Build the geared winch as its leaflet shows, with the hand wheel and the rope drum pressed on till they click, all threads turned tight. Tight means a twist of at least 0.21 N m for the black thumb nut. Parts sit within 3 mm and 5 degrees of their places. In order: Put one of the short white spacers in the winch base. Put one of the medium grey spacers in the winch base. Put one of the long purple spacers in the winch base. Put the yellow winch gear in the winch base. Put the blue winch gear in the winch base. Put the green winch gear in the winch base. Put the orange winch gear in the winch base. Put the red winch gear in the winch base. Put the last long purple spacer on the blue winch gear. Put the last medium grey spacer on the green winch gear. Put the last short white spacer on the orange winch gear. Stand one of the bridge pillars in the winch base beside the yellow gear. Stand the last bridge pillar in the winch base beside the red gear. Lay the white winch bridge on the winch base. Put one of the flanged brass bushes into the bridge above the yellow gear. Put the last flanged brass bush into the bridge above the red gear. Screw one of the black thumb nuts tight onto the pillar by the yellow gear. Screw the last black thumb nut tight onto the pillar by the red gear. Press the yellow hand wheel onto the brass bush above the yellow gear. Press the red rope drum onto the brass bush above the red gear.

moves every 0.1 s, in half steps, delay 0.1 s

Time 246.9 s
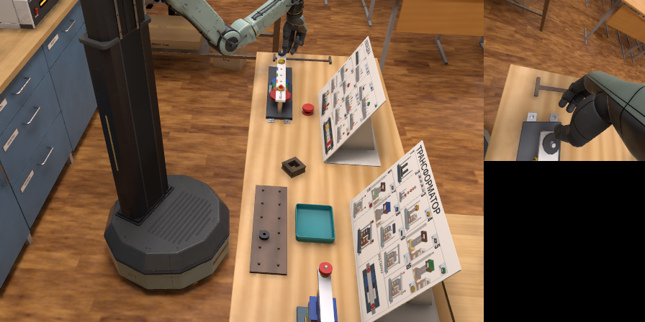C542 R551741702480593468550538578035t517534647i531588650m508588650r487549579e484701645

R504500473t500490501
R493500473t502490501
R482500477t503491501
R473500484t504491501
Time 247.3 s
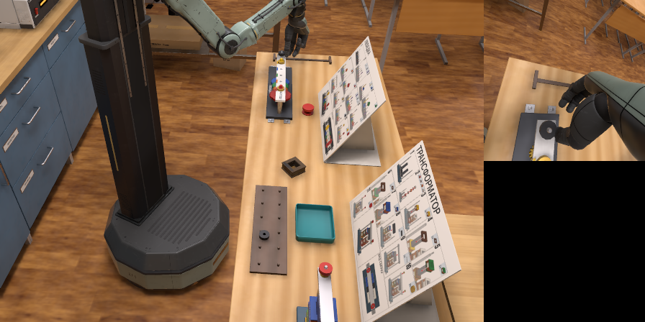C542 R551741696480593469550537578043t515527648i531588650m508588650r487549579e483703641

R469500495t505493501
R471500509t506496501
R477500518t506499501
R484500525t506502501
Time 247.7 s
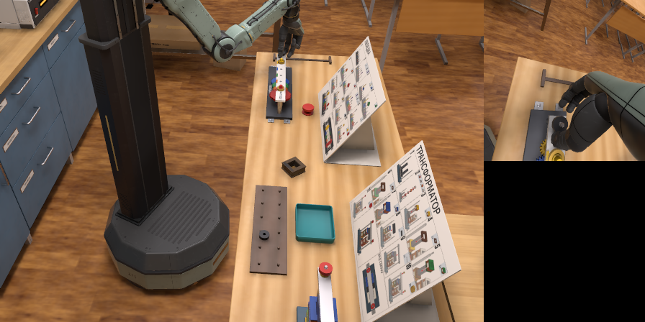C542 R545741696480593469550537578052t518517649i531588650m508588650r487549579e480705641

R493500530t504505500
R505500530t503507500
R517500528t501509500
R526498520t499511499
